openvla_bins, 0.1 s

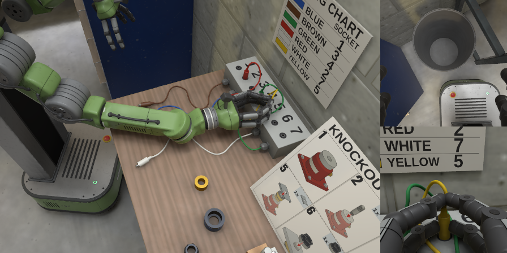R 211 -63 866, 96 -25 11, 27 80 -54, 0, tips 18 -3 147, 18 7 147, -18 12 146, -18 -12 146. L -246 -347 1153, 32 56 76, -14 82 -55, 126, tips 18 74 147, 18 -74 147, -18 -74 147, -18 74 147. Camera 777, 2 -56 -83

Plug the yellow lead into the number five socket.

128 128 128 128 128 128 0 128 128 128 128 128 128 128 128 128 128 128 128 128 128 128 128 128 128 255 128 128 128 128 128 128 128 128 128 128 128 128
